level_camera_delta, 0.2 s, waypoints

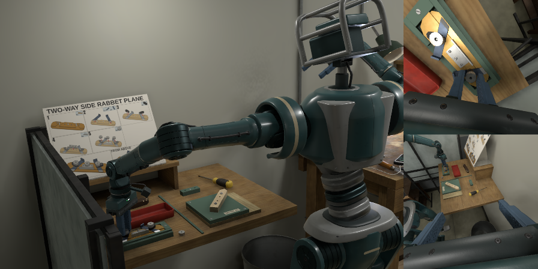R 449 259 1781, -79 58 -22, -36 -14 92, 110. L -280 663 1251, 0 100 0, -38 0 -92, 25. Base. Camera 714, -1 27 96, 100 5 0

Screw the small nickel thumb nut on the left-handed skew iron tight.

R500500500 L501500499500443500510 B500500500
